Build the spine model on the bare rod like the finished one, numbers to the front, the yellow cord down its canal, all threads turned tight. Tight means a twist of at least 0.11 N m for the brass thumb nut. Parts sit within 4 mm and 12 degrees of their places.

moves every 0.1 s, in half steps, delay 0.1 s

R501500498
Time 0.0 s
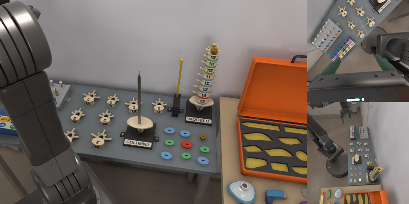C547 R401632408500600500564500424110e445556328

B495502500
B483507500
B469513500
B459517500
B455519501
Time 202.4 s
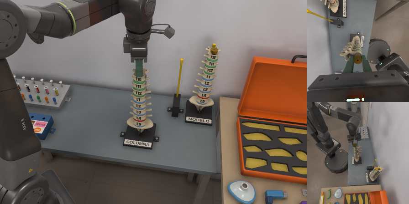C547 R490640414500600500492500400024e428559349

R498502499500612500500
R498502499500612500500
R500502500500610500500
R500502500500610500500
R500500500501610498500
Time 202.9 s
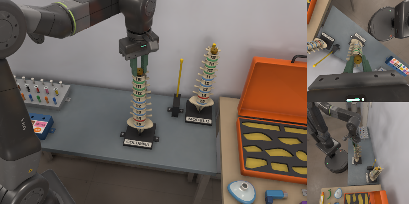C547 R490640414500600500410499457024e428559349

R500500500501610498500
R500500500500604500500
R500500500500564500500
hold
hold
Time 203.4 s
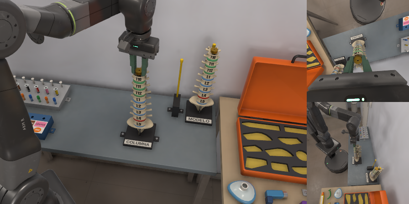C547 R490640414500600500407500536024e428559349

R500500500500500500500
hold
R500500500500500500510
R500500500500500500507
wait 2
R498500499501492498500
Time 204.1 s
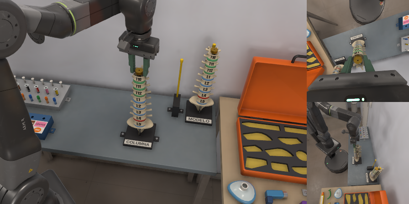C547 R490640414500600500407500536034e428559349

R500500497501452498500
R500498497500412500500
R498498499500394500500
R498500499500392500500
R498500499500392500500
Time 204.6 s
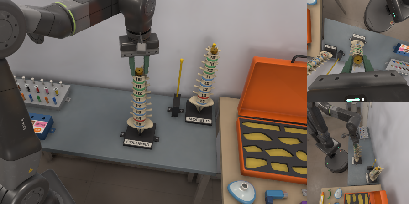C547 R490640414500600500404500471031e428559349

R500500497500390500500
R500498497500390500500
R498498499500392500500
R498500499500392500500
R498500499500390500500
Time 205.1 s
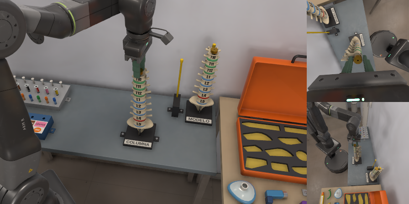C547 R490640414500600500477500403031e428559349

R500498497498390499500
R500498497498390499500
R498500499500392500500
R500500500499392502500
R501498498499390502500
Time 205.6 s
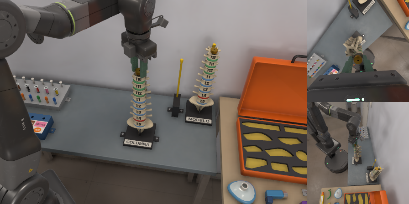C547 R490640414500600500573500431031e427559349

R500498497500390500500
R498498499500392500500
R498500499500392500500
R498500499500390500500
R500498497500390500500
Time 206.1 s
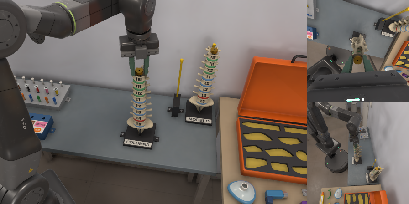C547 R490640414500600499596500529031e428559349

R500498497500392500500
R498500499500392500500
R498500499500390500500
R498498499500390500500
R500498497500390500500
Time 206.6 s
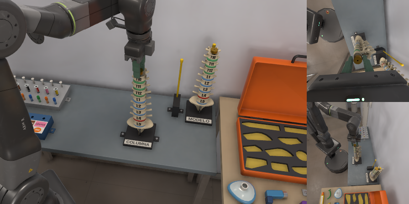C547 R490640414500600499523500597031e428559349

R498498499500392500500
R500500500500392500500
R500500500500398500500
R500500497500436500500
hold
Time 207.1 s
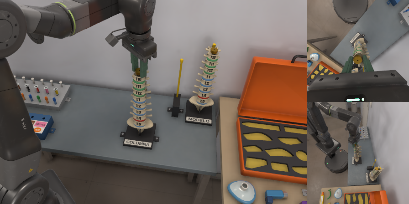C547 R490640414500600500432501573031e428559349

hold
R498498499500500500494
hold
hold
hold
R498500499500500500494
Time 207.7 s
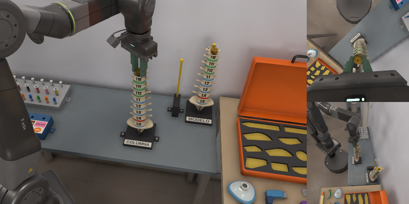C547 R490640414500600500429501571026e428559349

hold
R498500499500508500494
R498500499502548501500
R498500499500588500500
R498500499500606500500
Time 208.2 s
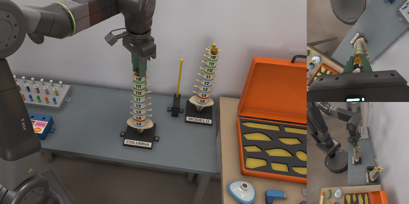C547 R490640414500600500449500586025e428559349

R498498499500608500500
R498498499500608500500
R498498499501610498500
R500498500501610498500
R500498500500608500500
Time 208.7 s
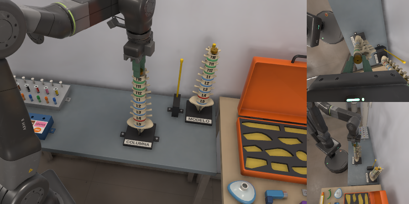C547 R490640414500600500549500587025e428559349

R500498500500610500500
R500498500501610498500
R500498500501608498500
R500498500500610500500
R500498500500610500500
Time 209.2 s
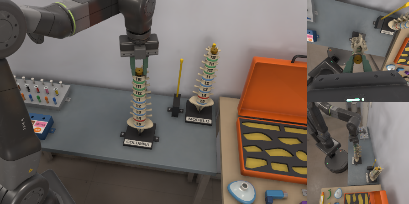C547 R490640414500600499600500502025e428559349

R500498500501608498500
R500498500501608498500
R500498500501610498500
R500498500501610498500
R500498500501610498500
